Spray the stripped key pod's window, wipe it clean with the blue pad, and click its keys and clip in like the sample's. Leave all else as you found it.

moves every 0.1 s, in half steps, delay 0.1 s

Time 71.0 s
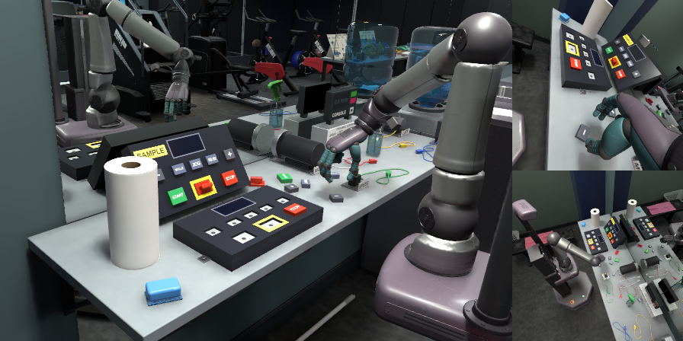C521 R559611531500600500402500482043t515518624i523575625m506576625r490540566l479539560e602516465

hold
R500526502500498500500
R500552502
R498570502500496500500
R500568502t500505500i500495500m500495500
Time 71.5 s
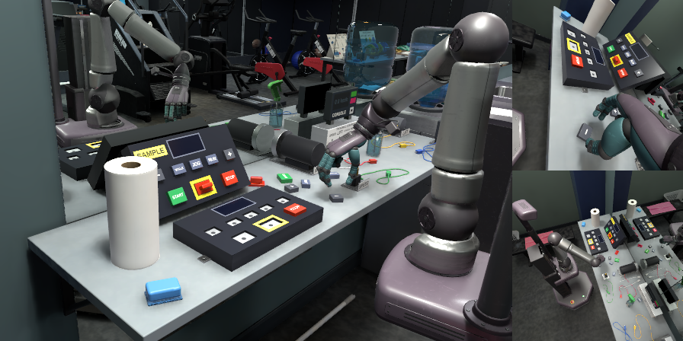C521 R559616531500600500402500481043t515518624i523575625m506576625r490540566l479539560e601516467

R500552502
R500536502i500495500m500495500
R500518500t500504500i500495500m500495500
Ri500495500m500495500
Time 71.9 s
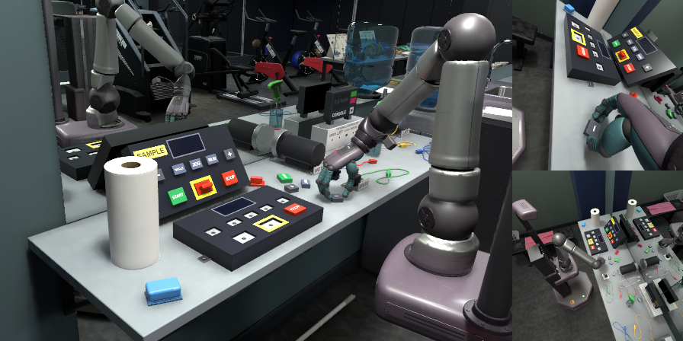C521 R558624531500600500402500480033t515522624i523570625m506570625r490540566l479539560e599516474

Rt500504500i500495500m500495500
Rt500501500i500499500m500499500
Rt500506499i500498499m500498499r500500499l500500499
Rt501512497i499496498m500496498r500500497l500500497
Rt501515496i499494498m500494497l501500497
Rr500500497
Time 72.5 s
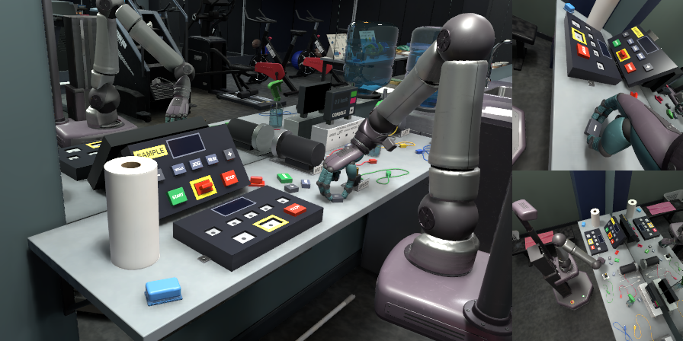C521 R558625531500600500402500480027t515525624i523567625m507567625r490540564l479539558e598517475

Ri499493499m499493498r500500497l501501497
Rr500500497
R500486498t501513497r500500497l500500498
R498458496i500492498r500500497l500500498
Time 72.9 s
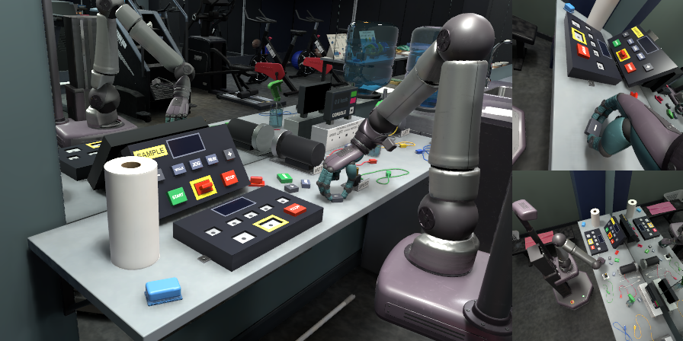C521 R558625531500600500402500480027t515525624i523567625m506567625r490540561l479540555e598517475

R483438483500496502500
R457430463500490502500r500501498l500501498
R431438441500484500500
R414448424500478500500
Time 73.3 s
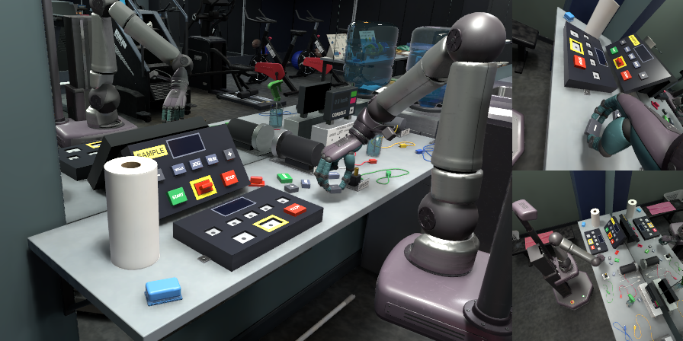C521 R554616528499600500403500477027t515525624i524567625m506567625r491540558l479540553e600516469

R403460415500476500500i499493498r499501499l500501499
R399468409498476500500
R397476410498476500500
R395482408500476500500r500501499l500501499
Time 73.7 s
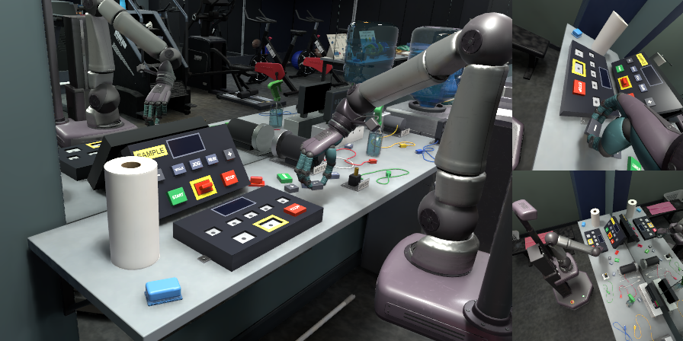C521 R539609514500600500406500465027t515525624i524567625m506567625r490541557l478541552e603516462

R395490408500476502500
R395494408500476502500
R395496408498476502500
R395498408498476502500
